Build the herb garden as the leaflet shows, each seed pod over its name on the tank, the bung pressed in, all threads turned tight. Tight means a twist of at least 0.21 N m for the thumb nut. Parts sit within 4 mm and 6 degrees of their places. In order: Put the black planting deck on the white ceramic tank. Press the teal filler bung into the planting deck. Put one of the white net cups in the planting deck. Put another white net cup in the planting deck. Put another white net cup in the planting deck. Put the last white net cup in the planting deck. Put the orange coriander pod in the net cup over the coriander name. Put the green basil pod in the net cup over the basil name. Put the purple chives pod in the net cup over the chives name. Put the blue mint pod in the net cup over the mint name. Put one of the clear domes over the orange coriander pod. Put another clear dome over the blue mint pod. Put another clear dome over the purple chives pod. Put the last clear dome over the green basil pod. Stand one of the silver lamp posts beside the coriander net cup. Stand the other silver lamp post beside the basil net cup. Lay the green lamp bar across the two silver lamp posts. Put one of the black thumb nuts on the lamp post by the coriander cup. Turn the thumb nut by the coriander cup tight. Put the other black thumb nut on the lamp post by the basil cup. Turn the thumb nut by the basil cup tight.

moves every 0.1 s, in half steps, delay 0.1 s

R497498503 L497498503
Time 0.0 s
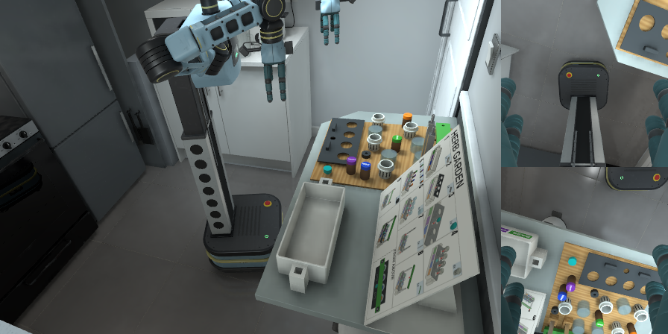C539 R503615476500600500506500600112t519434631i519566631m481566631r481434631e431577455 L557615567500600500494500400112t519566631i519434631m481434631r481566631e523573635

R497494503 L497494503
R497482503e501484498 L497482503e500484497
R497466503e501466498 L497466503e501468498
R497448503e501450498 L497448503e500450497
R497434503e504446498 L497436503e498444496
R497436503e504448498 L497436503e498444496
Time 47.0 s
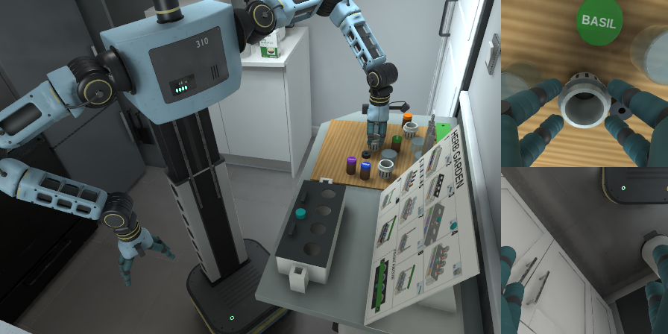C539 R400696390500600500581500558112t519434631i519566631m481566631r481434631e343590390 L582679489500600500477500403037t518527631i519473631m481473631r481527631e549575538

Lt500488500i500512500m500512500r500488500
hold
Lt500495500i500506500m500506500r500494500
Lt500497499i500507498m500506498r500494498
Lt500493497i500513495m500512495r500488495
Lt500490496i500517494m500517494r500484494
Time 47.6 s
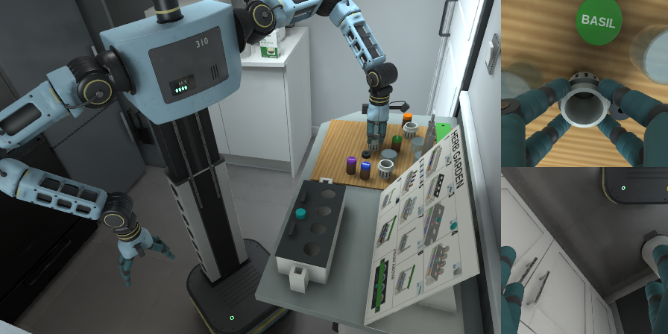C539 R400696390500600500581500558112t519434631i519566631m481566631r481434631e343590390 L582679489500600500477500403022t518519631i519480632m481480632r481520632e549575538

Li500516493m500515494r500484494
hold
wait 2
L497486497
L494470492
L482448474
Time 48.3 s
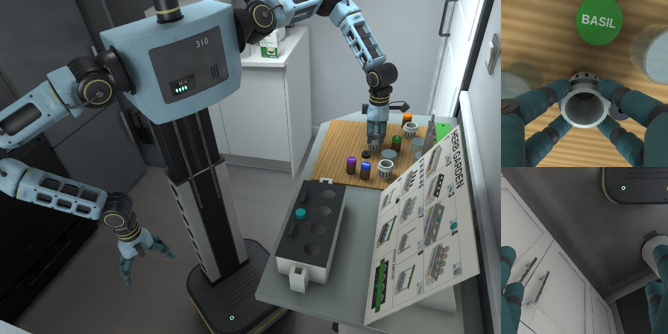C539 R400696390500600500581500558112t519434631i519566631m481566631r481434631e343590390 L582679489500600500477500403021t519518631i519481631m481481631r481519631e549575538

L468434451500502500500
L452430424
L441436407500504500500
L434448396500504500500
L432458392500504500500
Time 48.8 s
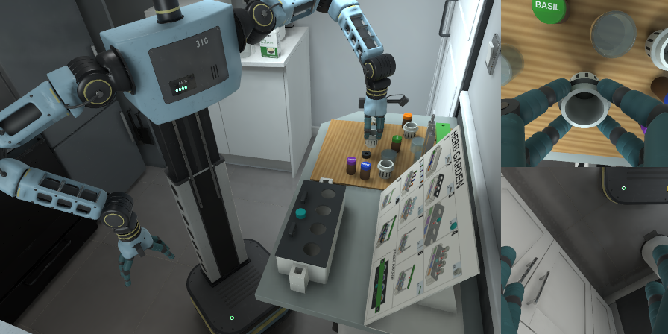C539 R400696390500600500581500558112t519434631i519566631m481566631r481434631e343590390 L575666478500600500476500403021t519518631i519481631m481481631r481519631e549572538

L432466389500504500500
L431472388
L428476385499504502500e528574424
L428480385499504502500
L429482383
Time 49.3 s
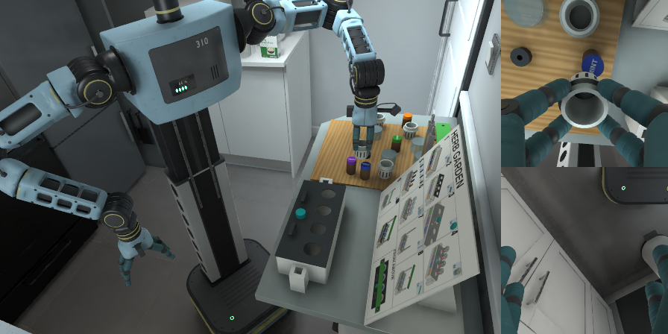C539 R400696390500600500581500558112t519434631i519566631m481566631r481434631e343590390 L561659454500600500473500404021t519518631i519481631m481481631r481519631e554586528

L428484385500504500500
L428486385498504499500
L428488385498504499500
L428492385498504499500
L428494385500504500500
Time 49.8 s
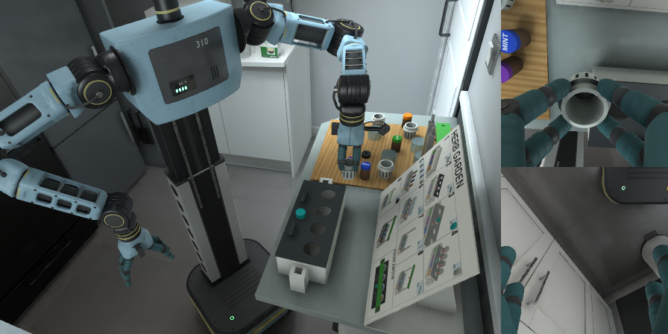C539 R400696390500600500581500558112t519434631i519566631m481566631r481434631e343590390 L546656429500600500470500404021t519518631i519481631m481481631r481519631e557600505

L428496385497504500500
L428496385497504500500
L428498385497504500500
L429500386498504499500
L429504386498504499500
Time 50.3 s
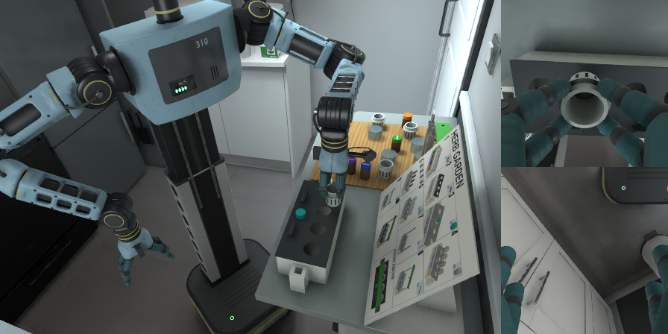C539 R400696390500600500581500558112t519434631i519566631m481566631r481434631e343590390 L530655404500600500468500405021t519518631i519481631m481481631r481519631e550606478

L431506390497504500500
L439510402497504500500
L449512419
L465514443
L479514463
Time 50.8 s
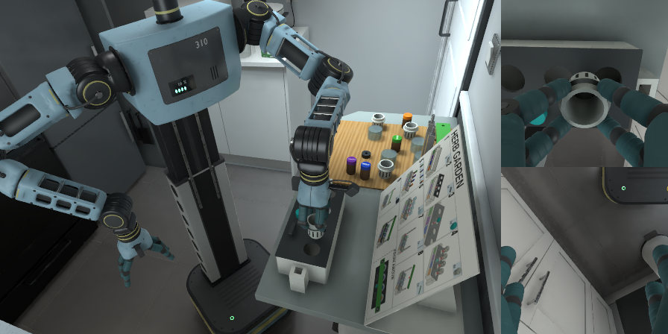C539 R400696390500600500581500558112t519434631i519566631m481566631r481434631e343590390 L517657383500600501465501406021t519518631i519481631m481481631r481519631e536605455

hold
hold
hold
L500500503
hold
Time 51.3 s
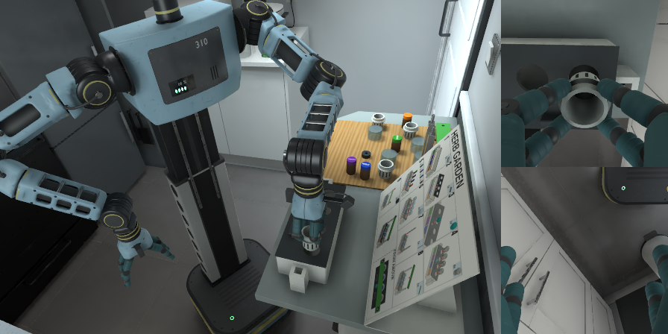C539 R400696390500600500581500558112t519434631i519566631m481566631r481434631e343590390 L513659376500600500465500406021t519518631i519481631m481481631r481519631e532605451

hold
L500508503
L502520504
L502538504
L502548504
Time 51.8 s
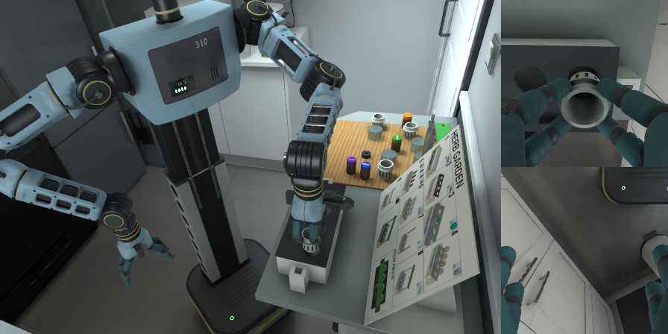C539 R400696390500600500581500558112t519434631i519566631m481566631r481434631e343590390 L513661376500600500465500406021t519518631i519481631m481481631r481519631e532605451

L502550504
L500544503
L500532503
L500520503
L500510503
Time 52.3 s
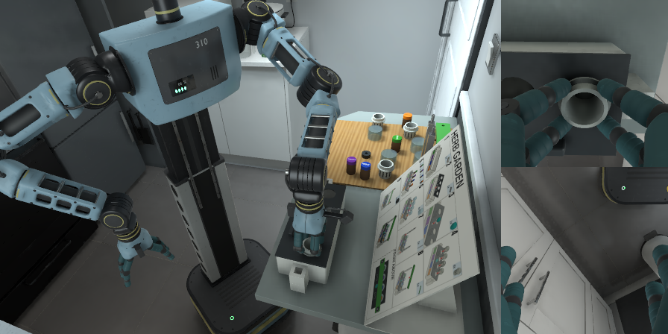C539 R400696390500600500581500558112t519434631i519566631m481566631r481434631e343590390 L513671376500600500465500406021t519518631i519481631m481481631r481519631e530608451

hold
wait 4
L503500505
hold
hold
hold
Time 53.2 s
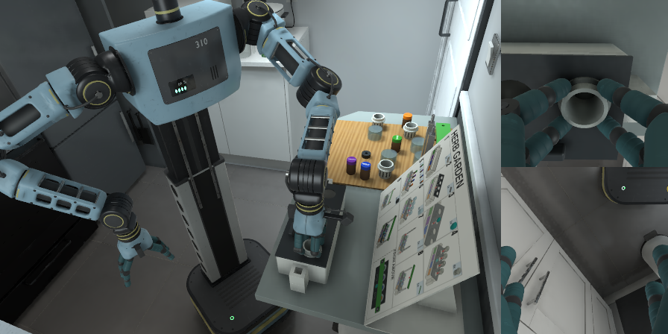C539 R400696390500600500581500558112t519434631i519566631m481566631r481434631e343590390 L514672376500600500465500406021t519518630i519481631m481481631r481519631e529608451

L502498504i500516494
Lt500495498i500511496m500510496r500489496
Lt500502500i500501499m500500499r500499499
L500496503t500507500i500494500m500494500r500506500
L500484503t500508501i500492500m500492501r500507500
L500470506t500507501i500491501m500491501r500508501
L511446515500498500500i500495500m500495500r500504500
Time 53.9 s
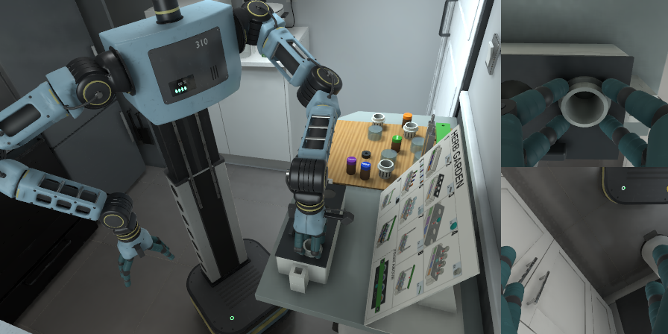C539 R400696390500600500581500558112t519434631i519566631m481566631r481434631e343590390 L514671377500600500465500406030t519524631i519477631m481477631r481523631e530608451

L524430531500492500500i500498500m500498500
L545432555500482500500
L566450580500474500500
L581470596502470501500e566508589
L587484604502466501500
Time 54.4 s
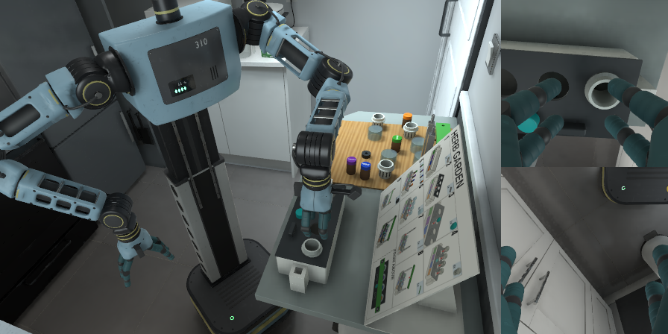C539 R400696390500600500581500558112t519434631i519566631m481566631r481434631e343590390 L520659384501600499473499404038t519527631i519473631m481473631r481527631e539606459

L589494605502466501500
L587500604502466501500
L587504604502466501500
L589506605503466500500
L589510605503464500500
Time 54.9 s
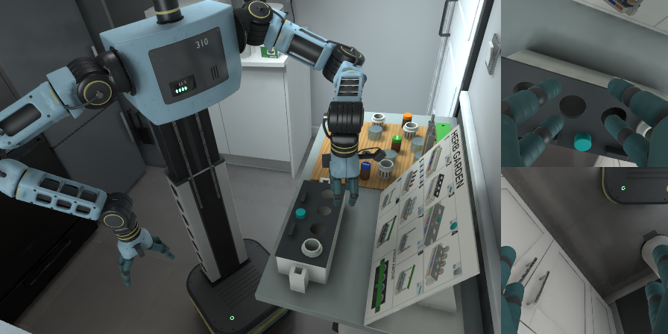C539 R400696390500600500581500558112t519434631i519566631m481566631r481434631e343590390 L538657405500600499497499400038t519527631i519473631m481473631r481527631e551607481

L587512604503464500500
L586514603502466501500
L587516601500466500500
L586518603500466500500
L586520603501466498500
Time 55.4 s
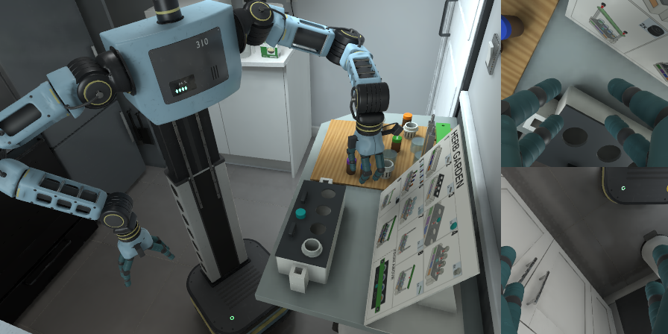C539 R400696390500600500581500558112t519434631i519566631m481566631r481434631e343590390 L557660426500600499523500403038t519527631i519473631m481473631r481527631e556602503

L583522600501468498500
L581526596501468498500
L572526585500472500500
L561526571500476500500
L541522551500484500500
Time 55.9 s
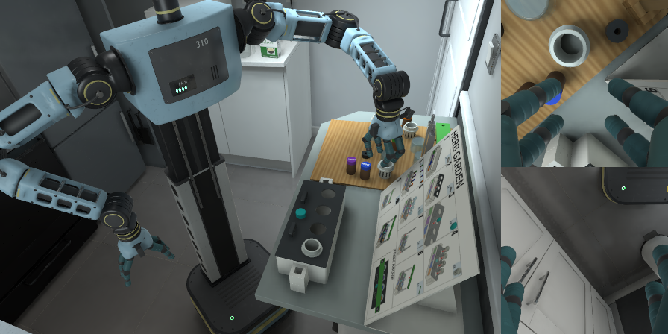C539 R400696390500600500581500558112t519434631i519566631m481566631r481434631e343590390 L575665447500600500545500411038t519527631i519473631m481473631r481527631e556595519

L525520532501490498500
L511512518
hold
hold
hold
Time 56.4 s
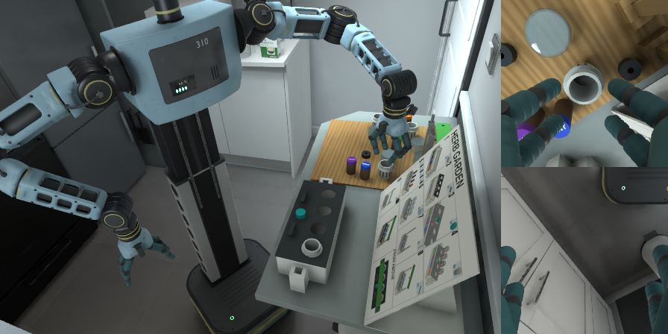C539 R400696390500600500581500558112t519434631i519566631m481566631r481434631e343590390 L581669453500600500552500415038t519527631i519473631m481473631r481527631e555593522

hold
hold
L497498500
L497498497
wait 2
L499500502
hold
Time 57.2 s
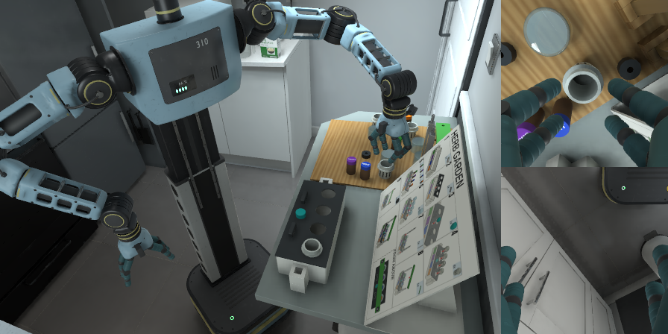C539 R400696390500600500581500558112t519434631i519566631m481566631r481434631e343590390 L581669453500600500552500415038t519527631i519473631m481473631r481527631e555593522

hold
L497512503
L496528505
L496544505499498502500
L497550503
L497544503
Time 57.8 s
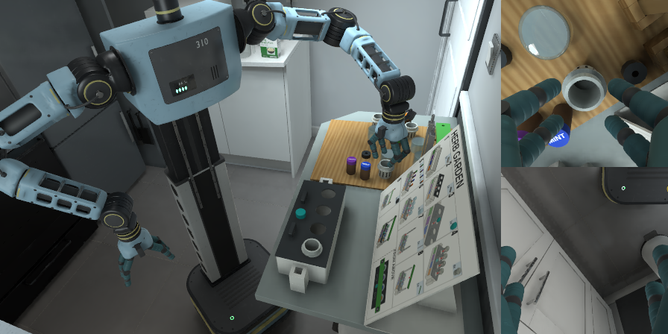C539 R400696390500600500581500558112t519434631i519566631m481566631r481434631e343590390 L581673453500600500552500415038t519527631i519473631m481473631r481527631e555595522

L499532502
L499518502
hold
hold
hold
